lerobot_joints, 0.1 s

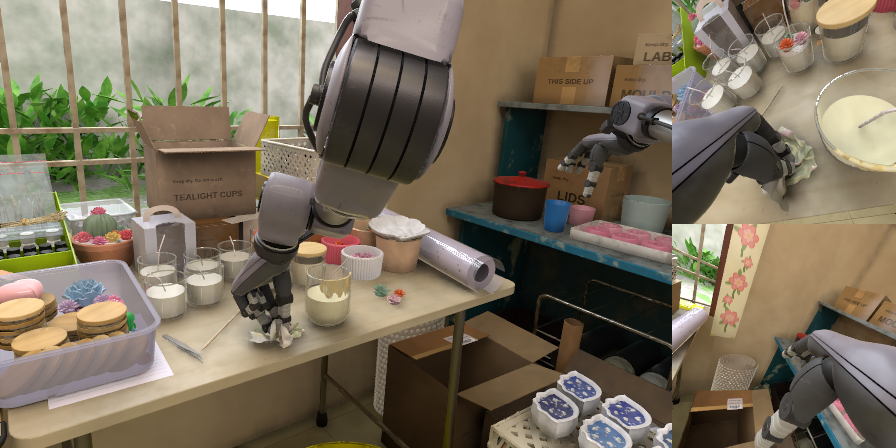R joints -10 6 112 9 -46 13, 485 -277 214, 32 19 -93, 94 -14 30, 96, tips 15 -12 123, 26 105 124, 5 106 125, -16 106 122, -40 102 103. L joints -30 16 97 1 -50 52, 227 380 15, -19 -25 -95, -72 -62 31, 0, tips 14 -39 125, 21 -51 126, 5 -49 125, -12 -43 56, -28 -40 51. Torso joints 588. Base. Camera -472 408 388, 95 -15 -27, -15 -99 4
{"right_j1.pos": -9.9, "right_j2.pos": 6.2, "right_j3.pos": 112.0, "right_j4.pos": 8.6, "right_j5.pos": -46.1, "right_j6.pos": 12.8, "right_grip.pos": 100, "right_thumb_x.pos": 15.0, "right_thumb_y.pos": -12.1, "right_thumb_z.pos": 123.1, "right_index_x.pos": 25.9, "right_index_y.pos": 105.4, "right_index_z.pos": 124.4, "right_middle_x.pos": 5.0, "right_middle_y.pos": 106.3, "right_middle_z.pos": 125.3, "right_ring_x.pos": -16.1, "right_ring_y.pos": 106.2, "right_ring_z.pos": 121.7, "right_little_x.pos": -39.7, "right_little_y.pos": 102.0, "right_little_z.pos": 103.2, "left_j1.pos": -30.4, "left_j2.pos": 15.8, "left_j3.pos": 96.8, "left_j4.pos": 1.1, "left_j5.pos": -50.5, "left_j6.pos": 52.1, "left_grip.pos": 0, "left_thumb_x.pos": 14.4, "left_thumb_y.pos": -39.2, "left_thumb_z.pos": 125.2, "left_index_x.pos": 20.7, "left_index_y.pos": -50.7, "left_index_z.pos": 125.6, "left_middle_x.pos": 5.0, "left_middle_y.pos": -49.5, "left_middle_z.pos": 125.2, "left_ring_x.pos": -11.8, "left_ring_y.pos": -42.9, "left_ring_z.pos": 55.9, "left_little_x.pos": -27.7, "left_little_y.pos": -39.9, "left_little_z.pos": 50.7, "t1.pos": 588.3, "forward.pos": 0.0, "left.pos": 0.0, "turn_left.pos": 0.0}

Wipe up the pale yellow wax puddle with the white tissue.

{"right_j1.pos": -10.0, "right_j2.pos": 6.3, "right_j3.pos": 112.0, "right_j4.pos": 8.5, "right_j5.pos": -46.1, "right_j6.pos": 12.8, "right_grip.pos": 100, "right_thumb_x.pos": 15.0, "right_thumb_y.pos": -12.0, "right_thumb_z.pos": 123.1, "right_index_x.pos": 25.9, "right_index_y.pos": 105.4, "right_index_z.pos": 124.4, "right_middle_x.pos": 5.0, "right_middle_y.pos": 106.3, "right_middle_z.pos": 125.3, "right_ring_x.pos": -16.1, "right_ring_y.pos": 106.2, "right_ring_z.pos": 121.8, "right_little_x.pos": -39.7, "right_little_y.pos": 102.0, "right_little_z.pos": 103.2, "left_j1.pos": -30.4, "left_j2.pos": 15.6, "left_j3.pos": 96.6, "left_j4.pos": 1.0, "left_j5.pos": -50.4, "left_j6.pos": 52.0, "left_grip.pos": 0, "left_thumb_x.pos": 16.7, "left_thumb_y.pos": -61.0, "left_thumb_z.pos": 116.4, "left_index_x.pos": 19.8, "left_index_y.pos": -39.4, "left_index_z.pos": 120.9, "left_middle_x.pos": 5.0, "left_middle_y.pos": -41.7, "left_middle_z.pos": 121.0, "left_ring_x.pos": -11.6, "left_ring_y.pos": -42.4, "left_ring_z.pos": 55.7, "left_little_x.pos": -27.4, "left_little_y.pos": -39.6, "left_little_z.pos": 51.3, "t1.pos": 588.2, "forward.pos": -0.1, "left.pos": 0.2, "turn_left.pos": 0.0}
